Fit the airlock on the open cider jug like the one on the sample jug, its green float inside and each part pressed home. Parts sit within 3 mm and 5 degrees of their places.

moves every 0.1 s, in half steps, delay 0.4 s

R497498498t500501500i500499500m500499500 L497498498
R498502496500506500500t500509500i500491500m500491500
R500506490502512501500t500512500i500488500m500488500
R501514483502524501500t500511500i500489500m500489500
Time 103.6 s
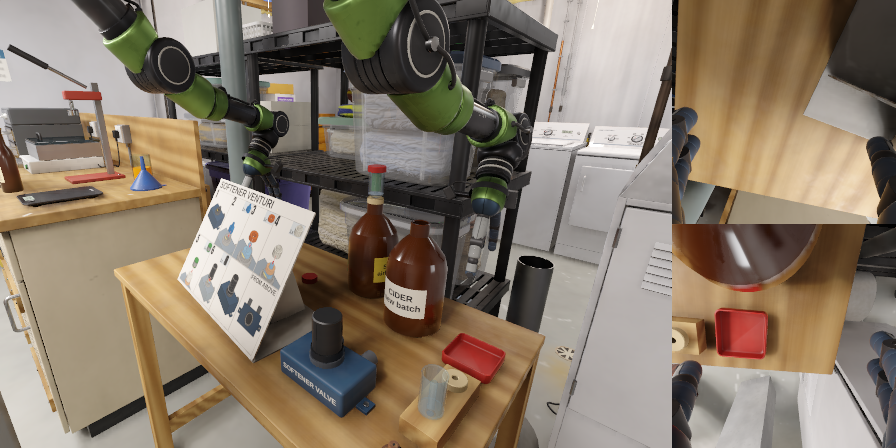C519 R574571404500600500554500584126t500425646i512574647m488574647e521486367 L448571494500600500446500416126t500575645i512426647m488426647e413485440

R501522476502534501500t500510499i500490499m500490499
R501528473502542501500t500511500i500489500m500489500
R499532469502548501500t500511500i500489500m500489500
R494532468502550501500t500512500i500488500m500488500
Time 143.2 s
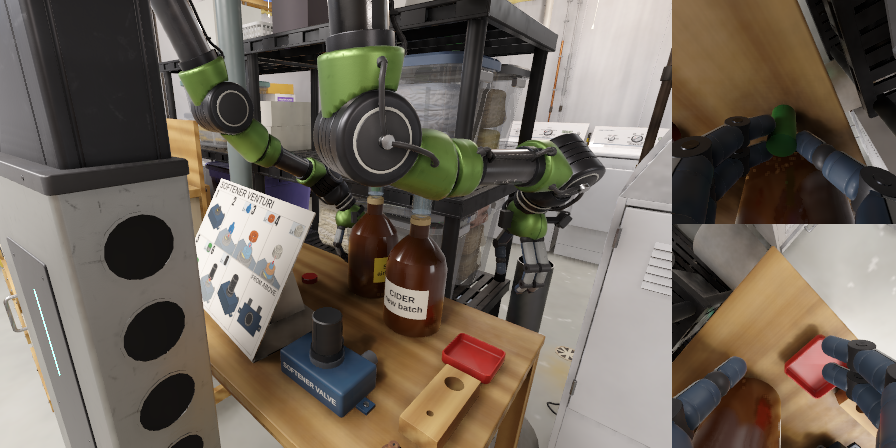C519 R590580400500600500513500401058t500462645i512537646m488537646e511512353 L516606480506597475598500522014t500516645i512485646m488485646e443504440

L504412498504504498500
L509388497508506496500
L513372495511508495500
L517360492513510495500
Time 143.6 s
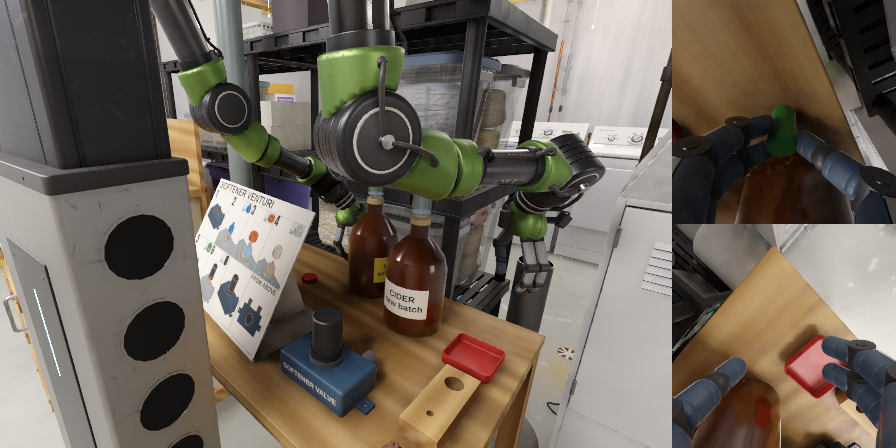C519 R590580400500600500513500401058t500462645i512537646m488537646e511512353 L517602480506597475598500522014t500516645i512485646m488485646e441506438

L521356490513512495500
L523354487513512495500
L527352485513514495500
L528354480514514493500
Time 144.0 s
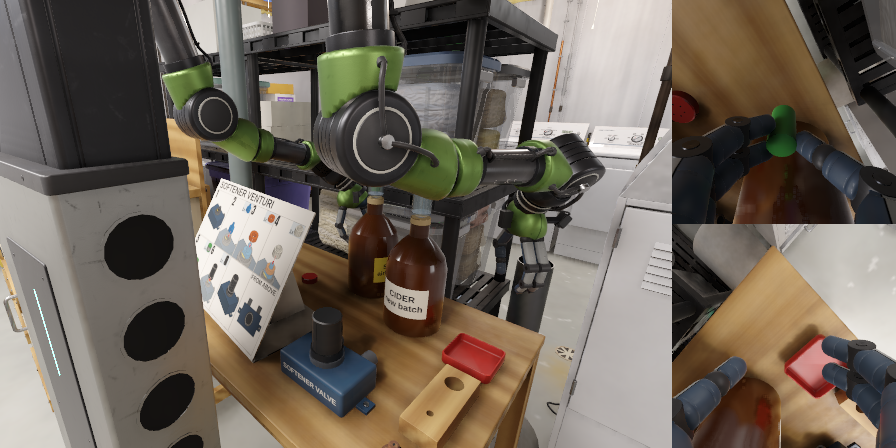C519 R590580400500600500513500401058t500462645i512537646m488537646e511512353 L518586479507598479598497519014t500516645i512485646m488485646e435509432

L529354479514514493500
L531356475514514493500
L536358469513516495500
L541364460511518495500
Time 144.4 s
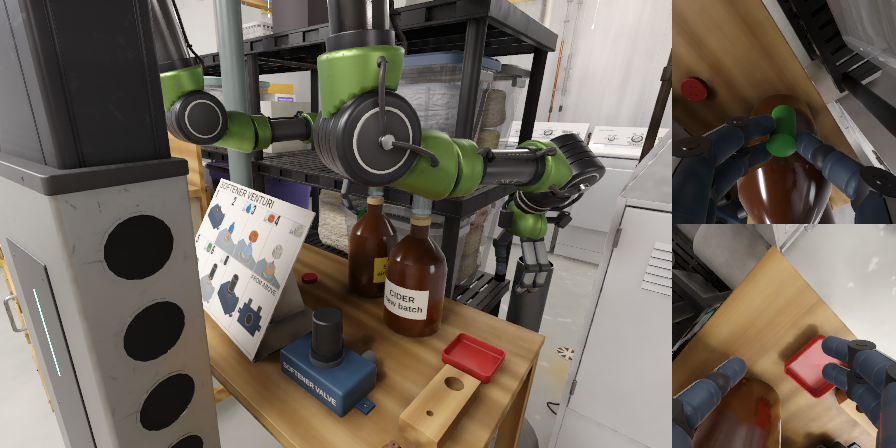C519 R590580400500600500513500401058t500462645i512537646m488537646e511512353 L522564478509599486599493511014t500516645i512485646m488485646e433509429

L547370448507520497500
L553382432503522499500
L557398416501524503500
L553422396496528507500
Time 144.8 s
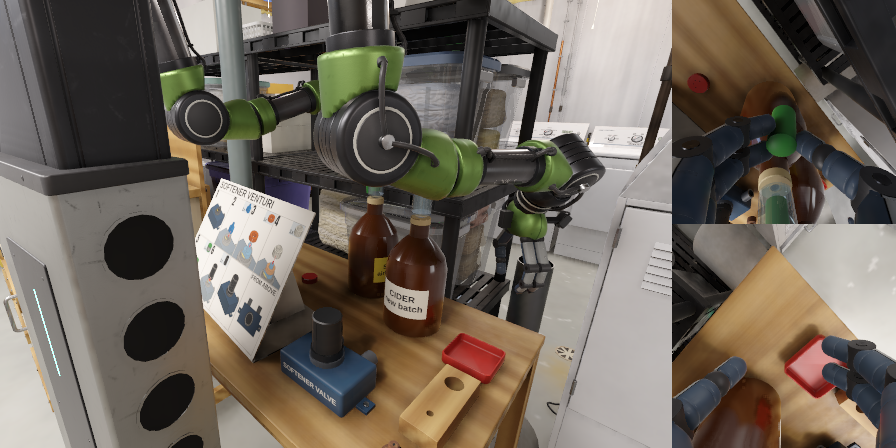C519 R590580400500600500513500401058t500462645i512537646m488537646e511512353 L528541474512599493599488503014t500516645i512485646m488485646e436509429

L547444380492530509500
L537468366488530511500
L530486359485530514500
L522500353484528516500
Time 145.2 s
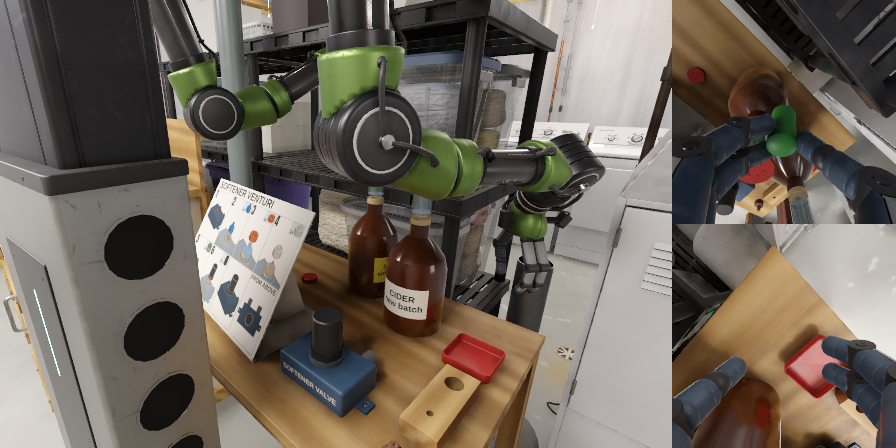C519 R590580400500600500513500401058t500462645i512537646m488537646e511512353 L537523464511599494599488491014t500516645i512485646m488485646e445506431

L516506354483528515500
L513510364484526513500
L507514375485524512500
L506512395488518511500
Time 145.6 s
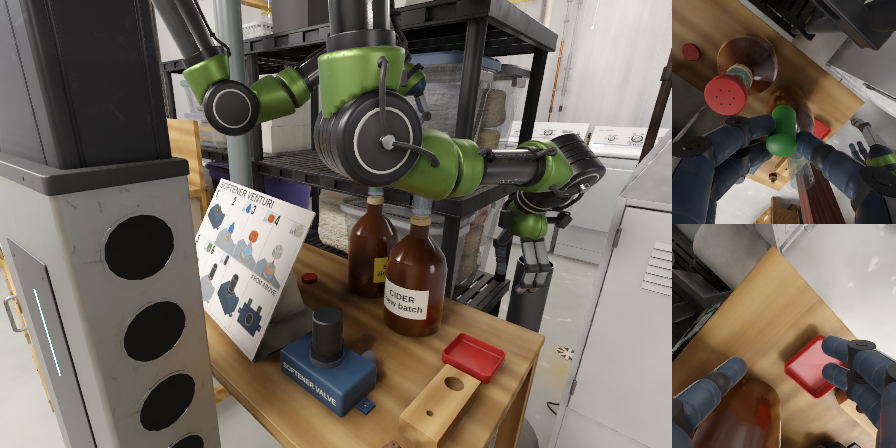C519 R590580400500600500513500401058t500462645i512537646m488537646e511512353 L543519440502599486596495473014t500516645i512485646m488485646e453504428

L504510416490514508500
L501506445
L499504470496506502500
hold
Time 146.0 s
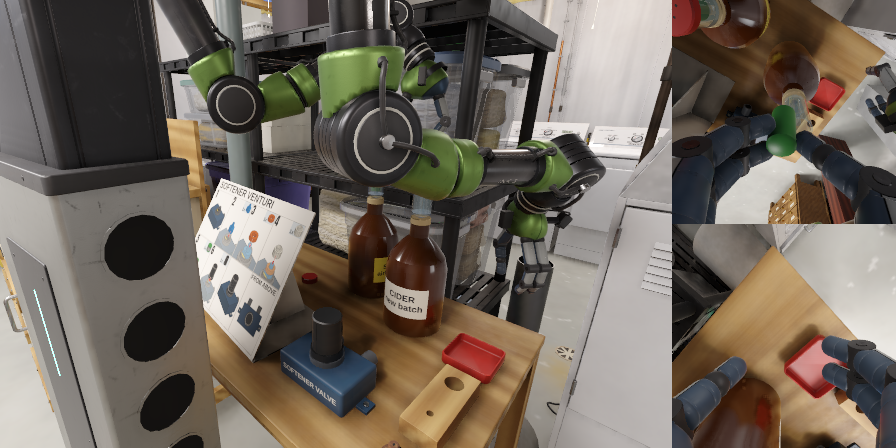C519 R590580400500600500513500401058t500462645i512537646m488537646e511512353 L545520422493598480593499462014t500516645i512485646m488485646e456503423

hold
hold
L497498501i500508497
hold
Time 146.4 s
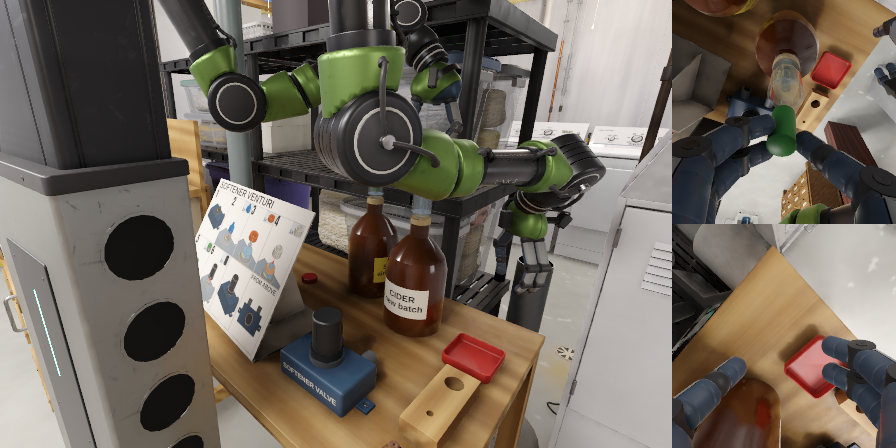C519 R590580400500600500513500401058t500462645i512537646m488537646e511512353 L546521413489597477591500458014t500516645i512485646m488485646e458502422

hold
L497498501
hold
L496498502
hold
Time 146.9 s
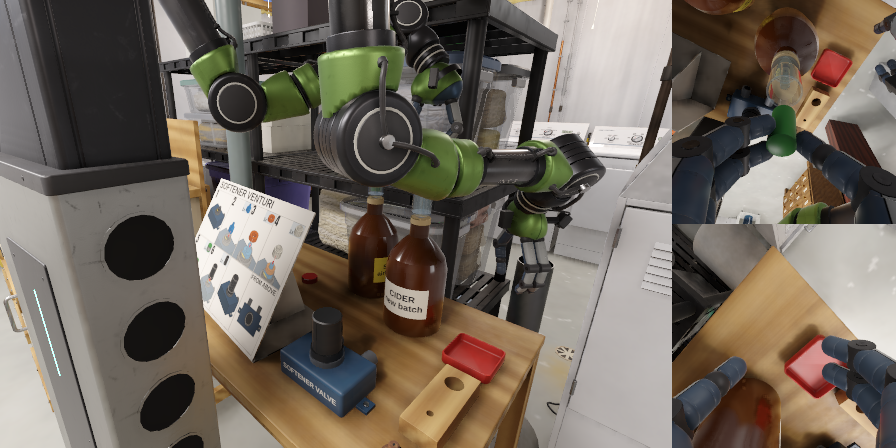C519 R590580400500600500513500401058t500462645i512537646m488537646e511512353 L546521413489597477590500457014t500516645i512485646m488485646e458502422

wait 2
L500508507507500497500
L503520514512500496500
L503532514514500497500
L502538508511500498500
L498540503
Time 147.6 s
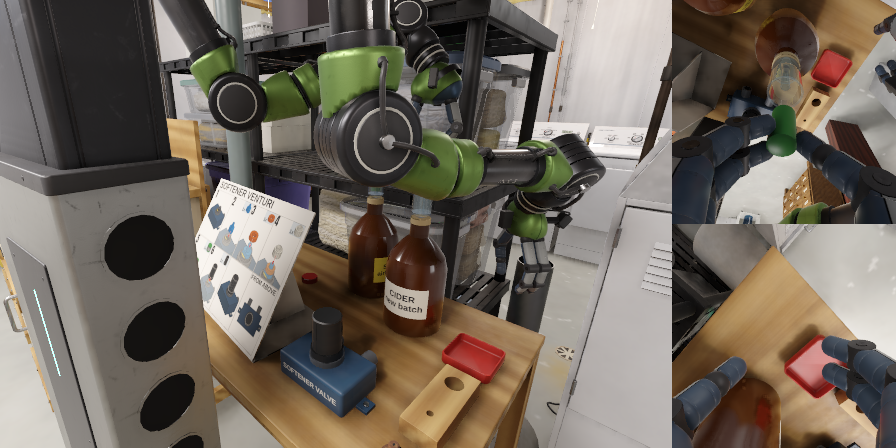C519 R590580400500600500513500401058t500462645i512537646m488537646e511512353 L546522414490597478590500457014t500516645i512485646m488485646e458502422

L497538501m500505499
L497532501
L497526501
hold
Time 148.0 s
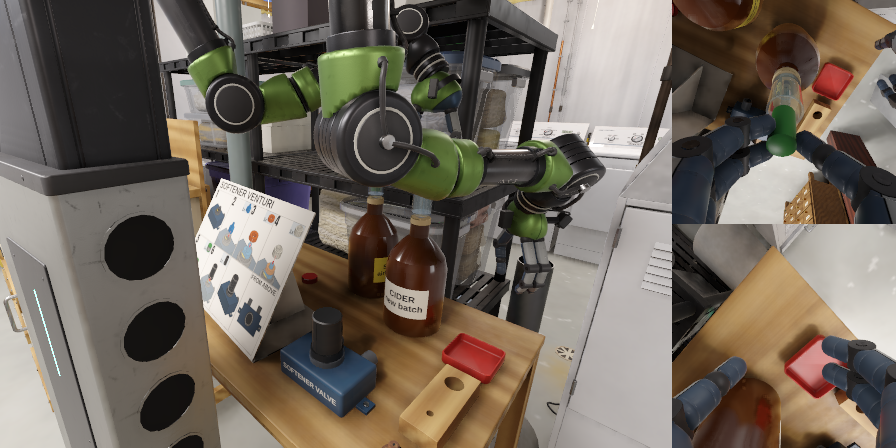C519 R590580400500600500513500401058t500462645i512537646m488537646e511512353 L547528415490598483590502457014t500516645i512485646m488485646e456503421

hold
hold
hold
hold
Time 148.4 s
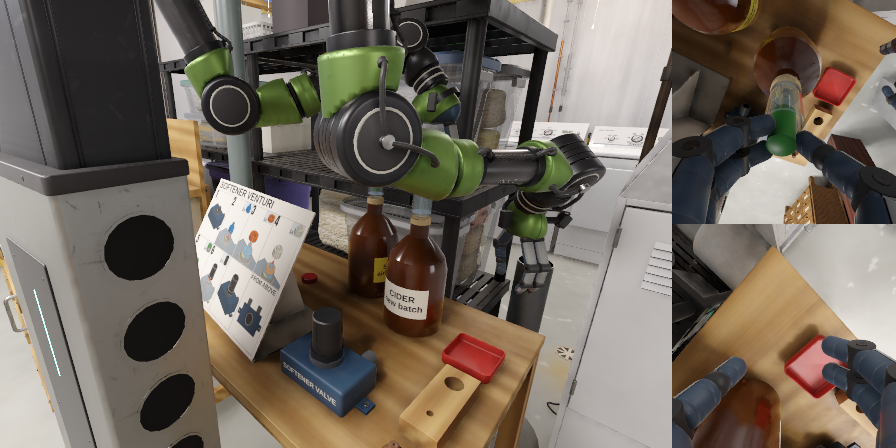C519 R590580400500600500513500401058t500462645i512537646m488537646e511512353 L547532416491598484590502457014t500516645i512485646m488485646e455504421

Lt500496499i500504499m500503499
Lt500501500i500501500m500501500
Lt500501500i500498500m500498500
Lt500503500i500497500m500497500
Lt500503500i500496500m500496500
Lt500504500i500496500m500496500
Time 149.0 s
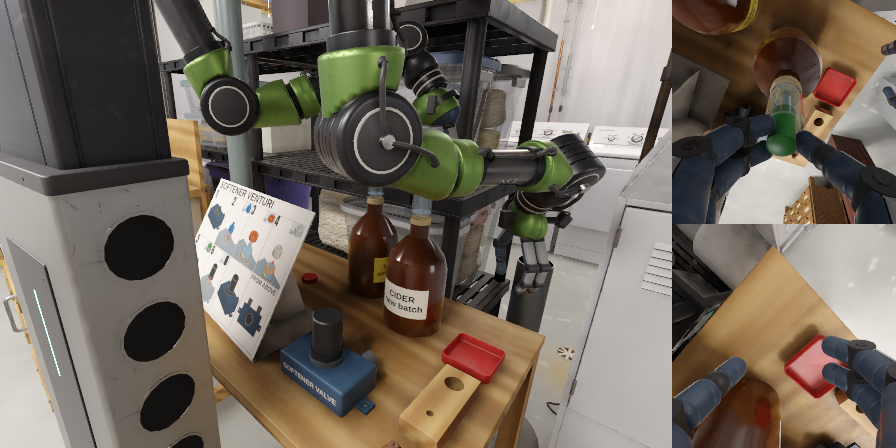C519 R590580400500600500513500401058t500462645i512537646m488537646e511512353 L547532416491598484590502457015t500517645i512485647m488485647e454504421

Li500496500m500496500
Lm500497500
Lt500501500
hold
